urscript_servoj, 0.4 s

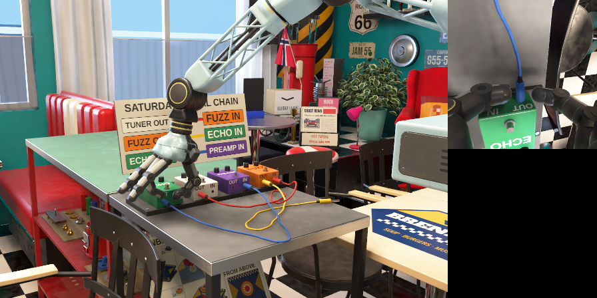R joints 10 68 31 76 -25 41 -62, 862 165 52, 3 21 -98, 12 97 21, 26, tips 0 -27 158, 30 113 166, 0 22 160, -30 119 162. Torso joints 672. Camera -167 787 436, 77 -61 -21, -62 -79 1
servoj([0.1798, 1.1808, 0.5409, 1.3182, -0.4407, 0.7127, -1.0775])
rq_move(212)
set_thumb([0.000, -0.027, 0.158])
set_index([0.030, 0.113, 0.166])
set_middle([0.000, 0.022, 0.160])
set_ring([-0.030, 0.119, 0.162])
set_torso([0.672])

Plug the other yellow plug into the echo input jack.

servoj([0.2267, 1.0290, 0.4146, 1.5476, -0.3618, 0.5458, -0.7813])
rq_move(214)
set_thumb([0.000, -0.025, 0.158])
set_index([0.030, 0.124, 0.157])
set_middle([0.000, 0.023, 0.160])
set_ring([-0.030, 0.124, 0.157])
